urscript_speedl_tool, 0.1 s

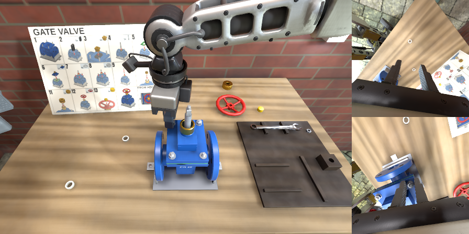R -14 317 272, 0 100 0, 18 0 98, 20. L -284 202 183, 0 100 0, -50 0 87, 43. Base. Head 0 49. Camera 475, 0 75 66, 100 0 0

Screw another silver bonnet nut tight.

speedl(in_tool([-0.008, 0.001, 0.009, 0.00, -0.01, -0.42]), a=5) # right
rq_move(239) # right
speedl(in_tool([0.000, 0.000, 0.000, 0.00, 0.00, 0.00]), a=5) # left
rq_move(156) # left
set_base([0.000, 0.000, 0.00])
set_head([0.00, 0.00])
